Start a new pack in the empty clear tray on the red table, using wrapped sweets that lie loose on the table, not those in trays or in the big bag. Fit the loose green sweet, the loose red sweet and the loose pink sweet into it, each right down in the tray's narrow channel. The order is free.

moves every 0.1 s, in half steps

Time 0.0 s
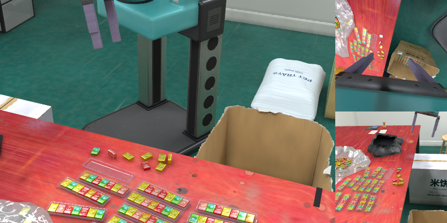C532 R460643564520592467527527592128e451587609

hold
R499502496498496501500
R500504492499492502500
R500508485497482505500
R500514477494472508500
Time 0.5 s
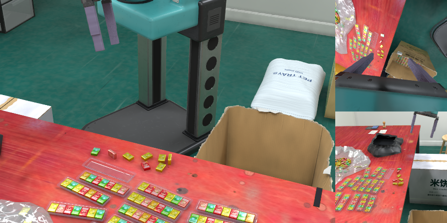C532 R460644561521592467517529594128e451588608

R499518473492468510500
R499518471492466510500
R500518469492464510500
R500518469492464510500
R500520471492464510500
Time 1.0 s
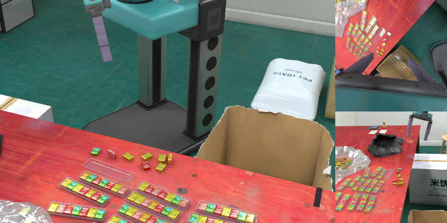C532 R460649553522592468483536592128e449592600

R499518471490464511500
R498518469490464511500
R500518469492466510500
R500518471492466510500
R499518471492464510500
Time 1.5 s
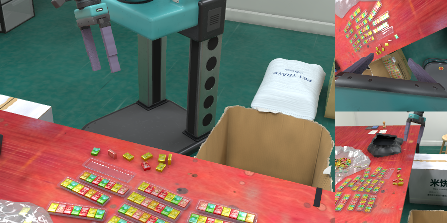C532 R460654545524592469450539577128e448596591

R499520471492464510500
R500520469492466510500
R500518471492466510500
R499520473492464510500
R499522473490464511500
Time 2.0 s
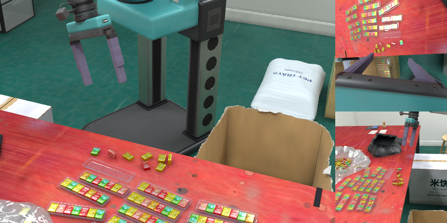C532 R460660537525592471424537553128e447600582

R500520471490464511460
R501520473492466510460
R501524473492466510460
R502524475492464510500
R502524475492464510460
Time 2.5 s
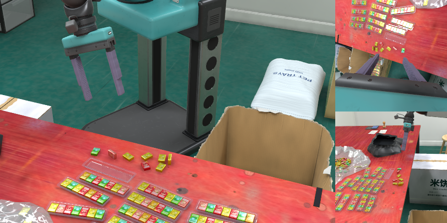C532 R460666530525593472407532521077e447605574

R502524477492466510460
R502526477492466510460
R503526479490464511474
R503528481490464511500
R504530482492464510500
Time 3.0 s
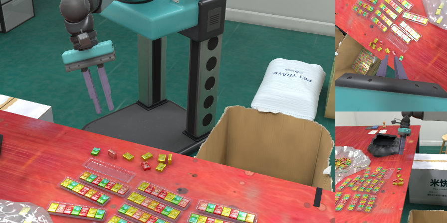C532 R461674524525593474403522487022e447610568

R504530482492464510500
R505530486492466510500
R506532490492466510500
R506534490492464510500
R506532492492464510500
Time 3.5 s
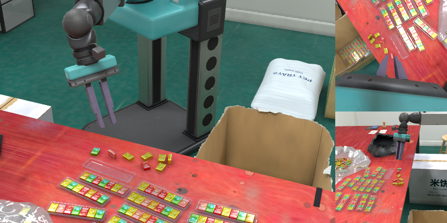C532 R462683521524594476412511454022e449618563

R507532494492464510500
R507534494492464510500
R508538492492470508500
R508544492494476508500
R507542494495484505500
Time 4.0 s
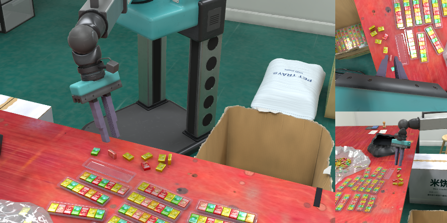C532 R464692519523594477427501432022e451626560

R503532495
R502520499
R500508500500500500500
hold
hold
R500502500
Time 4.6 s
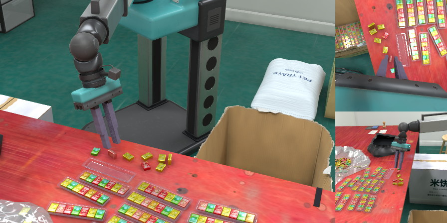C532 R464697518523594476429500430022e451630560

R500512500
R502522499
R502524499
R502522499502498499500
R500518500
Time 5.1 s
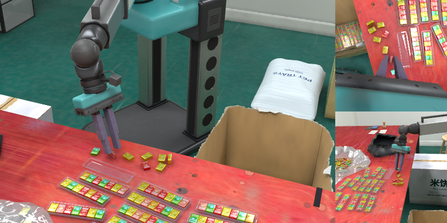C532 R465702518523594477429500429022e452635559

R499512498500500500500
R500506500
hold
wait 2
R500500500500500500486
hold
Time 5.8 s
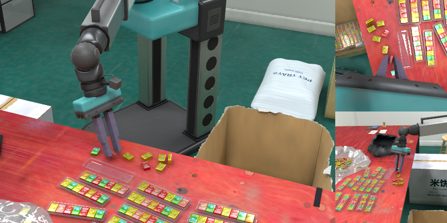C532 R465704518523594477429500429022e452636559

hold
hold
hold
hold
R500500500493500506500
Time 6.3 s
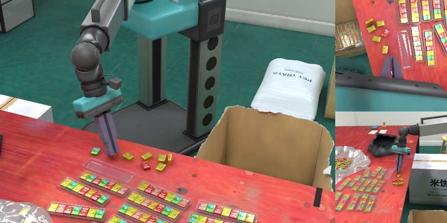C532 R465704518523594476429499429008e452636559

R501498502484500517500
R503498505477500523500
R503498503474500526500
R503500503472500526500
R503500503472500526500
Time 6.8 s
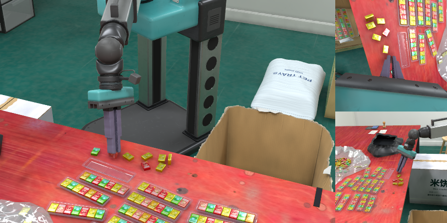C532 R465703519502590456433468433008e464638573

R503500503474500526500
R503500503474500526500
R503500503480500520508
R502498501490500509500
hold
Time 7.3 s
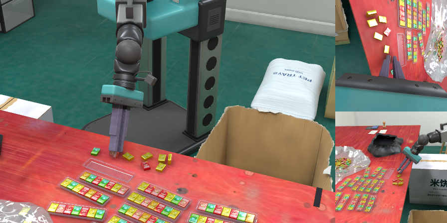C532 R466703520488580441440447440016e474644586

hold
R502496501502500499500
R505490505503500497500
R505492505510500489500
R501498504520500480500
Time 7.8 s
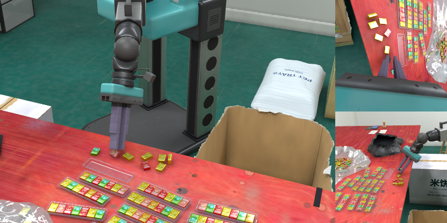C532 R467702521493584446437454437016e473642584

R498502501527500476523
R498504499528500474500
R499506498528500472500
R500506500528500472500
R498508501524500475500
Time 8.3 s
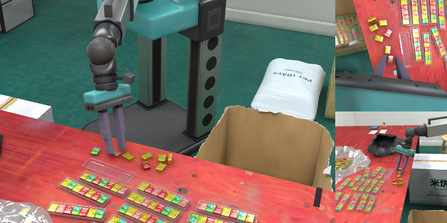C532 R467703521515594469430488430039e460636569

R500506500521500480500
R498508501515500486500
R499512498507500494500
R498512501
hold
